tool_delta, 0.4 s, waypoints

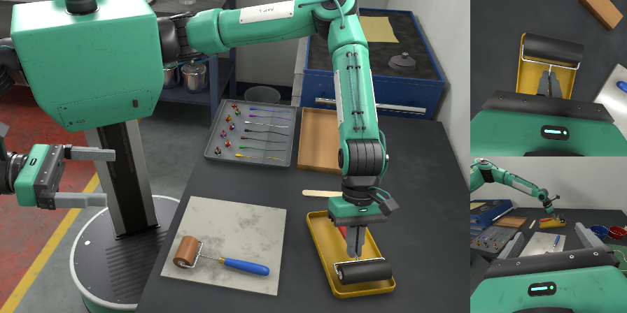R -220 440 470, 98 16 13, 14 -8 -99, 110. L 258 677 493, 3 93 -37, -99 -2 -14, 4. Camera 723, 0 64 76, 100 0 0

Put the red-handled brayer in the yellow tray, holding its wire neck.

R500500500500500500500 L493499517500501500496
